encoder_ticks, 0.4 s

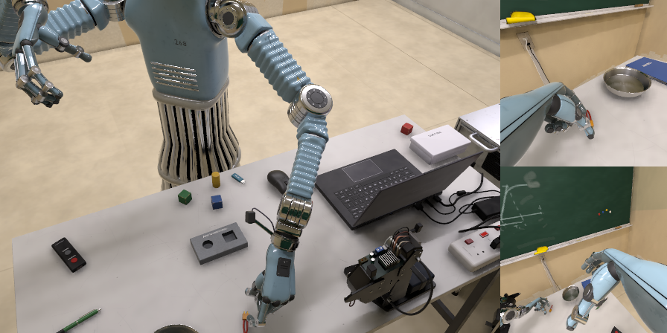R joints 69 45 -15 118 -112 85 -97, 511 13 519, -18 71 -68, 98 17 -7, 108, tips 16 23 126, 25 155 127, 7 155 127, -11 156 122, -28 156 103. L joints 30 59 -31 61 79 -32 28, 609 428 50, 0 -53 -85, -90 -37 23, 18, tips 17 -59 128, 16 -118 128, 7 -69 82, -9 -63 71, -20 -60 62. Torso joints 392. Camera 1076 596 940, -69 -25 -68, -34 94 0
2830,2558,1876,3391,772,3017,941,108,16,23,126,25,155,127,7,155,127,-11,156,122,-28,156,103,2387,2714,1696,2738,2951,1681,2366,18,17,-59,128,16,-118,128,7,-69,82,-9,-63,71,-20,-60,62,392

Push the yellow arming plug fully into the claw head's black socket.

2829,2557,1875,3390,771,3016,940,108,16,23,126,25,155,127,7,155,127,-11,156,122,-28,156,103,2376,2683,1657,2783,2728,1774,2560,21,16,-58,128,16,-120,127,7,-68,82,-9,-63,71,-20,-61,63,392
